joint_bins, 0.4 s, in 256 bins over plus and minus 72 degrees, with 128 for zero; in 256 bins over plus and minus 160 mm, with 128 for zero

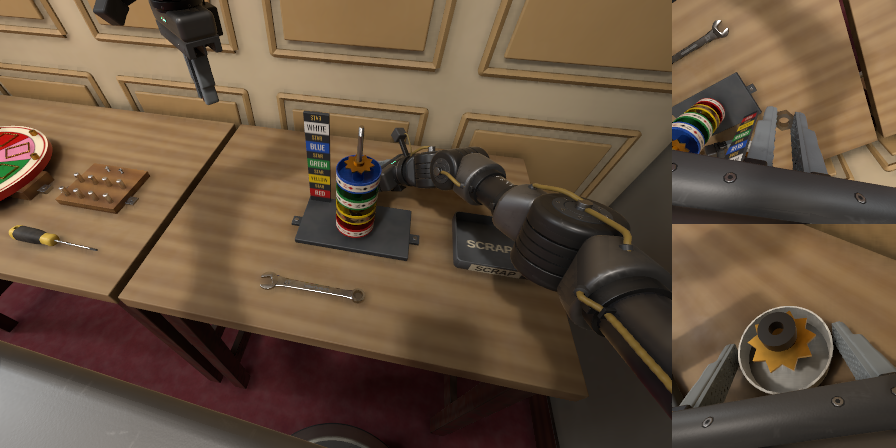R joints 73 -5 -92 31 -24 14 -111, 755 102 17, 42 70 -57, 86 -51 0, 93. L joints 141 30 -137 90 -75 42 101, 538 344 317, 0 0 -100, 59 80 0, 16. Torso joints 697. Base. Head 15 50. Camera 125 20 568, 62 17 -77, 26 -97 0

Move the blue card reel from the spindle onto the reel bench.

130 132 130 137 126 124 129 216 128 128 128 128 128 128 128 0 128 128 128 128 128 128
